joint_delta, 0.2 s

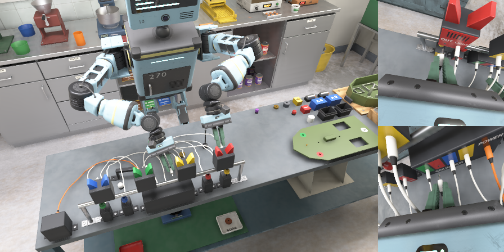R joints 119 34 -105 95 -122 52 -97, 652 -129 82, 61 17 -77, -2 -97 -24, 9. L joints 135 19 -112 86 -108 62 -105, 668 83 178, 63 0 -78, 1 -100 0, 9. Torso joints 424. Base. Camera 1312 -229 952, -70 20 -69, 30 95 -3

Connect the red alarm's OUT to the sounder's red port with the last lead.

R471473496440493467478491 L488494498486495486489491 B500500500
